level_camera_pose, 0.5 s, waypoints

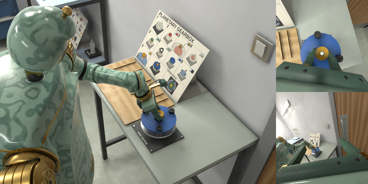R 140 549 267, 32 7 94, 94 6 -33, 110. L 89 946 872, 46 89 5, 8 1 -100, 40. Base. Camera 1867, 0 69 73, 100 0 0
R535637317532507594594506467110 L522736468546589505508501400040 B500500500

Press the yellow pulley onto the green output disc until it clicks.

L522736468546589505508501400062
